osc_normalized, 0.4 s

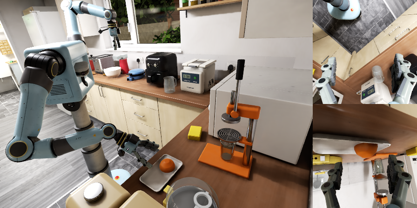R 455 -431 62, 78 -20 -58, 30 95 7, 88. L 266 331 455, 0 0 -100, 0 100 0, 104. Camera 472 -1008 599, 3 90 -43, 99 -8 -10

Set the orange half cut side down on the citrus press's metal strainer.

[0.007, -0.001, -0.005, 0.000, 0.000, 0.000, -0.69, 0.000, 0.000, -0.003, 0.000, 0.000, 0.000, -1.00]
